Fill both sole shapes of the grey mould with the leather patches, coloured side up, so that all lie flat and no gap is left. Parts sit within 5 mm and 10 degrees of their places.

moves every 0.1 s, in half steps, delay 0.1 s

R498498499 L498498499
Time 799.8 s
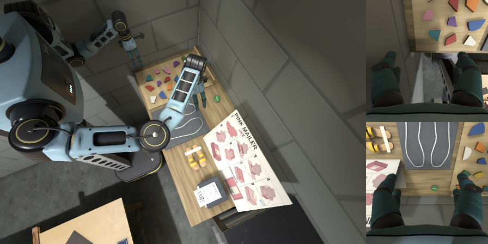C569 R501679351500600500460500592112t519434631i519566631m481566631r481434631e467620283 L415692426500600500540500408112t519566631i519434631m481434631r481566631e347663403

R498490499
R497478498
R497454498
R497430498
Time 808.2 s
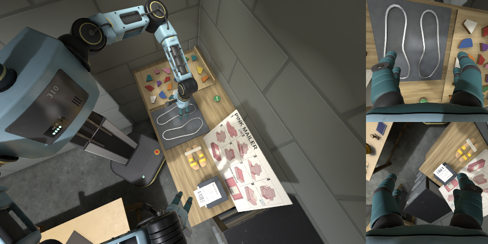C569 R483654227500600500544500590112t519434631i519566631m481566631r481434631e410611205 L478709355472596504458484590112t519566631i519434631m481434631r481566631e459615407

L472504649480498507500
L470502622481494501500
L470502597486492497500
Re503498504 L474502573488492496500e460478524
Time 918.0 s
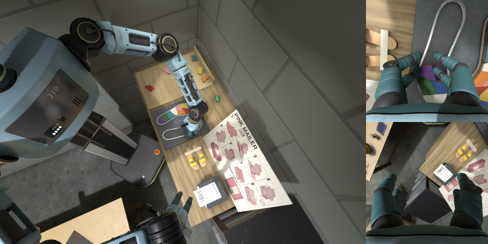C569 R483654226500600500544500590112t519434631i519566631m481566631r481434631e410610205 L490733323471594482447500585020t519518631i519482631m481480631r481520631e469632381

Lt500509500i500491500m500506497r500494496
Lt500508500m500505497r500495496
Lm500504497r500497497
Lm500503498r500498498
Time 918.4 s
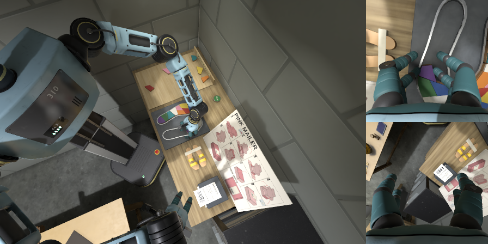C569 R483654226500600500544500590112t519434631i519566631m481566631r481434631e410610205 L490734324471594482447500585036t519526631i519474631m481479630r481521630e469633380

Lm500502499r500499499
Lm500500499r500499499
Lm500499500r500501500
Lm500498500
Lm500498501r500502501
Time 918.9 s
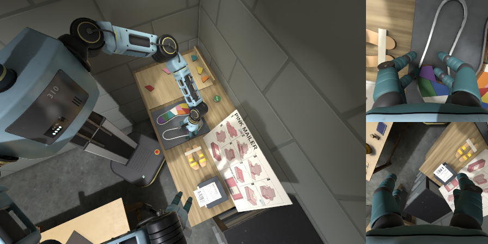C569 R483654226500600500544500590112t519434631i519566631m481566631r481434631e410610205 L490734324471594482447500585038t519527631i519473631m481478629r481522629e469633380

Lm500496501r500503501
Lr500504502
Lm500496501
Lr500503501
hold
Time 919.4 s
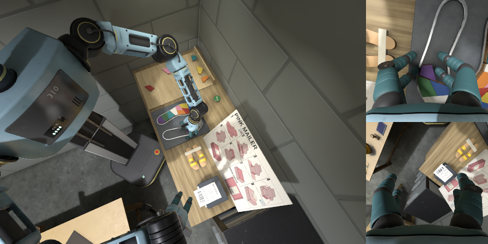C569 R483654226500600500544500590112t519434631i519566631m481566631r481434631e410610205 L490734324471594482447500585038t519527631i519473631m481474631r481526631e469633380

hold
L497480501
L492460507501502498500
L466446538502516496500
L434446576503532495500t500502500i500499500m500499500r500502500e487446582
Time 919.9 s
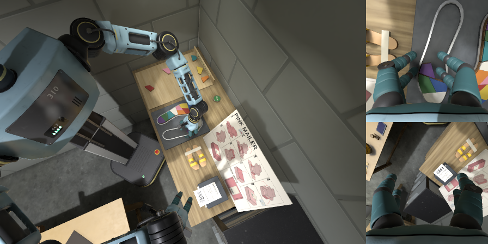C569 R483654226500600500544500590112t519434631i519566631m481566631r481434631e410610205 L489730324472594482448500585038t519527631i519473631m481473631r481527631e469631382

L409458605501544494500e474442595
L396470621500550496500r500501500e461444593
L390480627502554496500m500499500
L390486627504556497500
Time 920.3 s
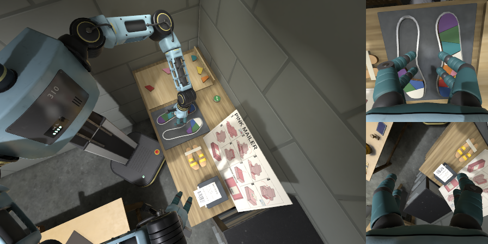C569 R483654227500600500544500590112t519434631i519566631m481566631r481434631e410611205 L474723343472596490472502596041t519529631i519472631m481472631r481528631e465621398

L390492627504556500500
L392496628504556502500
L394498629504556502500
L394500629503556504500
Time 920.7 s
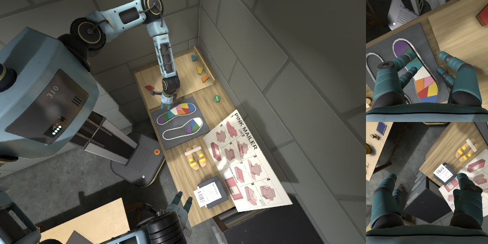C569 R483654227500600500544500590112t519434631i519566631m481566631r481434631e410610205 L455722366472596502506500600041t519529631i519472631m481472631r481528631e455612411

L394504629504556505500
L395506627503556506500
L400510621503552506500
L410514611503548506500
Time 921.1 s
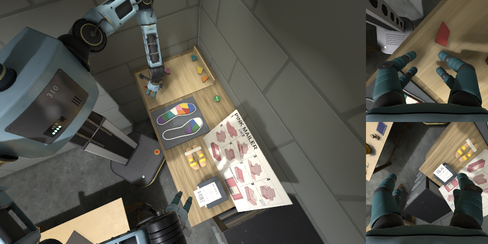C569 R483654227500600500544500590112t519434631i519566631m481566631r481434631e410610205 L437723389472595513539499592041t519529631i519472631m481472631r481528631e447604418

L430520587503538506500
L449524561502526505500
L471524532503514504500
L487518511502506501500
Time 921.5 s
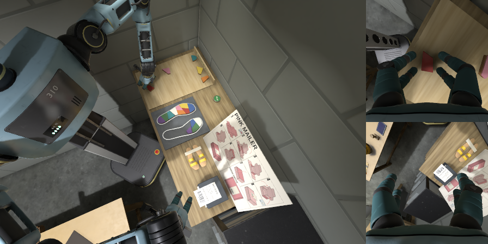C569 R483654227500600500544500590112t519434631i519566631m481566631r481434631e410610205 L426727404473594519559500581041t519529631i519472631m481472631r481528631e444603420

hold
hold
hold
L497508501
L497518501
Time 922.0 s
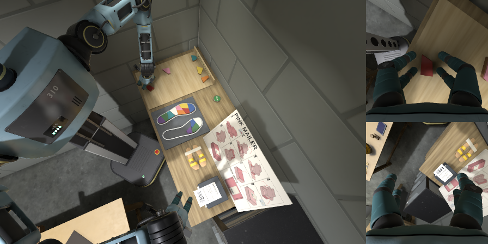C569 R483654227500600500544500590112t519434631i519566631m481566631r481434631e410610205 L425728405473594521560500580041t519529631i519472631m481472631r481528631e445605419

L497528501
L498530499t500495500i500505500m500506500r500495500
L498526499m500510500
L498518499t500495500m500505500r500495500
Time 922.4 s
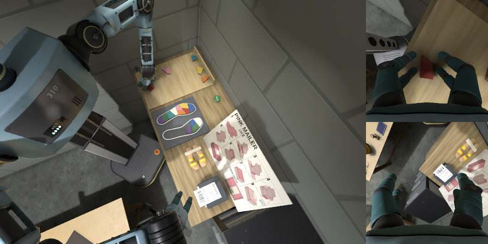C569 R483654227500600500544500590112t519434631i519566631m481566631r481434631e410610205 L425733405472594521560500580040t519528631i519472631m481472631r481528631e446609418

L497510501t500495500i500504500m500505500r500495500
Lt500495500i500504500m500503500r500495500
Li500504500m500500501r500501500
Lt500498499i500503499m500504499r500496499
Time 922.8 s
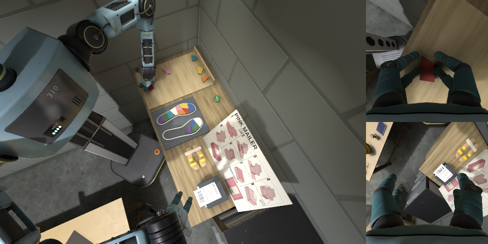C569 R483654227500600500544500590112t519434631i519566631m481566631r481434631e410610205 L425735405473594521560500580027t519521631i519478631m481478631r481523631e447611417

Lt500499499i500503499m500505498r500495498
L498496499t500497499i500504499m500507498r500492498
L498480499500502500500
L504460493498506499500r500493499
L529448468495524497500
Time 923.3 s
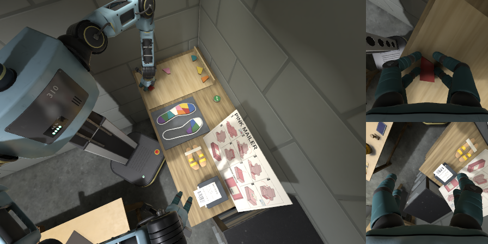C569 R483654227500600500544500590112t519434631i519566631m481566631r481434631e410610205 L425734405473594521560500580019t519517630i519483630m481479631r481522631e447610417

L559446437489546494500
L586456412488566493500
L600468400488576493500
L606480393489580494500
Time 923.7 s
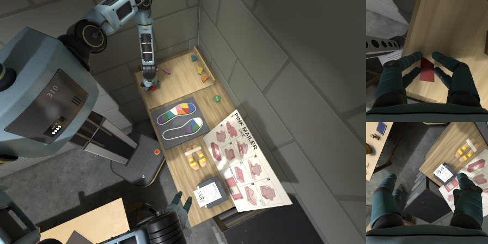C569 R483654227500600500544500590112t519434631i519566631m481566631r481434631e410610205 L434726397480596521577502564017t519517630i519484630m481479631r481522631e446604419

L608486393492580493500
L607490392495580493500e550544459
L605494391498578492500
L606496389502578492500
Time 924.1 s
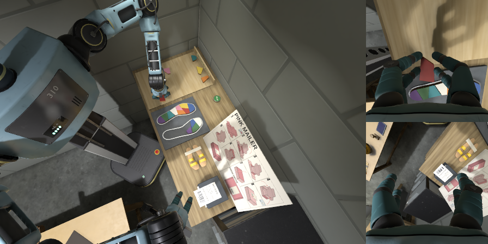C569 R483654227500600500544500590112t519434631i519566631m481566631r481434631e410610205 L453723378494597523598502520017t519517630i519484630m481479631r481522631e451611414

L604498388504578493500
L604502388507578495500
L601504389510576494500
L594508394510572494500
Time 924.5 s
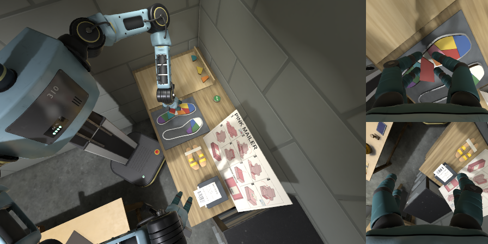C569 R483654226500600500544500590112t519434631i519566631m481566631r481434631e410611205 L473723358509597524596498472017t519517630i519484630m481479631r481522631e462619402

L586514401510566494500
L565522422510550494500
L543528446507534495500
L521526473504518497500
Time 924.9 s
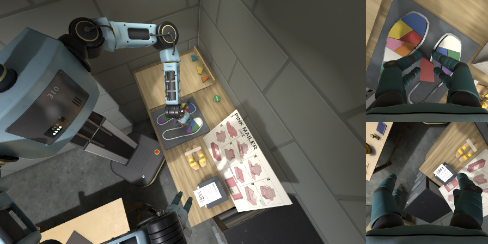C569 R483654226500600500544500590112t519434631i519566631m481566631r481434631e410611205 L489726341521595525577500436017t519517630i519484630m481479631r481522631e470626387

L507518490501508498500
L500510500
hold
hold
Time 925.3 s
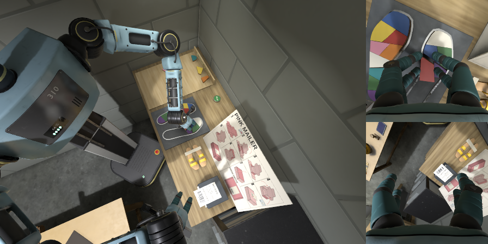C569 R483654226500600500544500590112t519434631i519566631m481566631r481434631e410611205 L492729337524594525572500430017t519517630i519484630m481479631r481522631e471628382

hold
hold
hold
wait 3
L498502504493502492500
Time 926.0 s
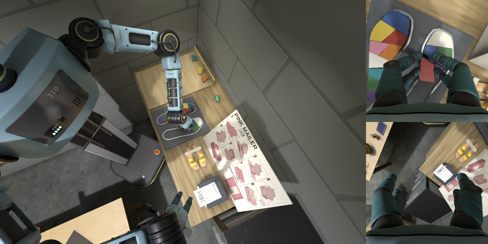C569 R483654226500600500544500590112t519434631i519566631m481566631r481434631e410611205 L492730337524594524572500430017t519517630i519484630m481479631r481522631e471628382

L496504507484502482500
L493508510478502477500
L491510509477502479500
L496510503484500484500
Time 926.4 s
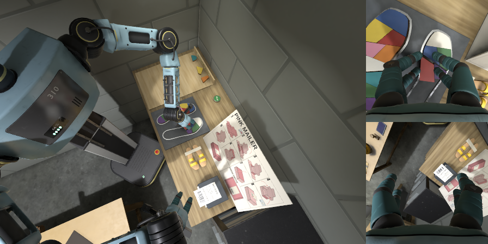C569 R483654226500600500544500590112t519434631i519566631m481566631r481434631e410611205 L492731338534593516570487430017t519517630i519484630m481479631r481522631e469628386

L501508498
L504508497
L501508498
Lt500503500i500497500m500503499r500496499
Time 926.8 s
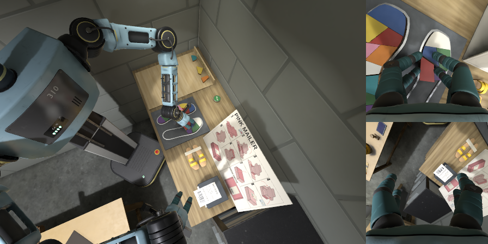C569 R483654226500600500544500590112t519434631i519566631m481566631r481434631e410611205 L493732338538592511570479431017t519517630i519484630m481479631r481522631e468629388

Lt500507501i500492501m500498500r500502500
Lt500510501i500489501m500494500r500505500
Lt500508501i500491501m500494500r500506500
Lt500505500m500495500
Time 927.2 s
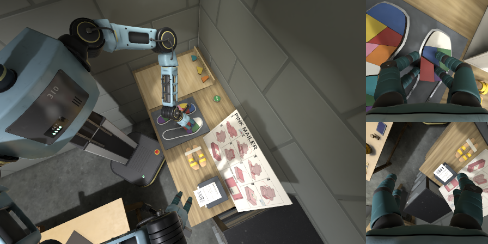C569 R483654227500600500544500590112t519434631i519566631m481566631r481434631e410611205 L493733338538592511569479431032t519524631i519476631m481476631r481525631e467630387

Lr500502500
Lm500499500
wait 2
L498482508497496501500
L497464521495490502500
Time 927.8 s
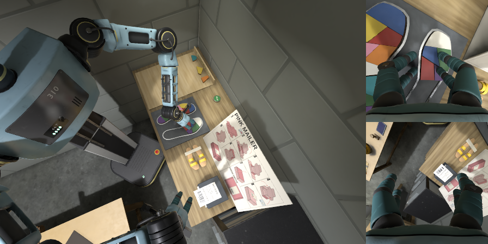C569 R483654226500600500544500590112t519434631i519566631m481566631r481434631e410611205 L493733338538592511570479431039t519527631i519473631m481472631r481528631e467629387

L500448559485468503500
L500442600476444503500t500506500i500494500m500494500r500506500
L499442632468424505500t500511500i500489500m500490500r500510500
L498442647467414507500
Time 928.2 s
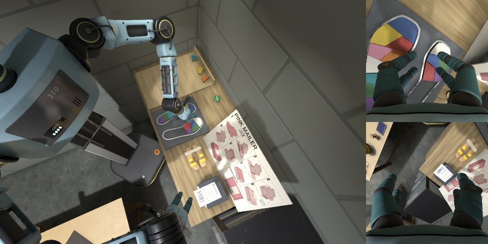C569 R483654226500600500544500590112t519434631i519566631m481566631r481434631e410611205 L493725347535593510580476446040t519528631i519472631m481472631r481528631e464623398

L498444651467410507500
L498446651468408508500
L497448648470406509500
L498446647474404511500m500499500
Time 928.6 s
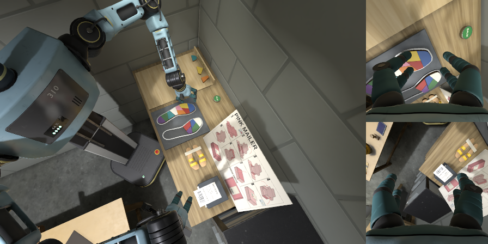C569 R483654227500600500544500590112t519434631i519566631m481566631r481434631e410611205 L493716373526596506596474500059t519538631i519463631m481463631r481537631e452607415

L499446645475404512500
L499446645477402513500e438450526
L501446644479400514500e444464520
L502446642481400515500
